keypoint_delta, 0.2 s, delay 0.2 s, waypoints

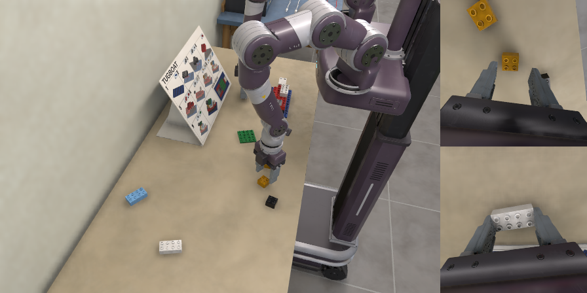R 122 926 1269, 0 100 0, -12 0 -99, 62. L 170 894 767, 1 100 0, 61 0 -79, 53. Base. Camera 954, 1 71 71, 100 -2 0

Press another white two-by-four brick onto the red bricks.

R506472498497499490501500512 L500500500501500500500500499 B500500500
